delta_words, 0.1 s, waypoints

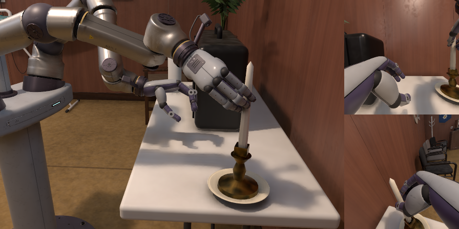R 162 210 644, 77 63 3, 5 -1 -100, 10, tips 17 38 136, 24 64 137, 5 65 138, -13 60 133. L 42 332 877, 57 68 -47, -82 47 -31, 44, tips 16 -21 137, 25 -82 138, 6 -82 138, -15 -83 134. Camera 454, 0 36 93, 100 -1 0

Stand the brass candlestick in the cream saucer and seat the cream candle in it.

R up 1 tipaway 1 close 10t500513496i499492497m500493497r500501500 L close 1t500500500i500500500m500501500r500501500
